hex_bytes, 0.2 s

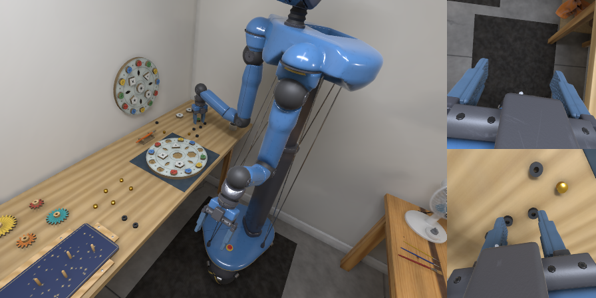R -46 802 1316, 3 100 -2, -85 2 -52, 47. L 63 693 419, -28 85 -44, -84 0 55, 94. Base. Camera 880, 9 61 79, 99 -15 0

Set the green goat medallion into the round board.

5956E08257D87D196D7F3800800800800800800000800800800
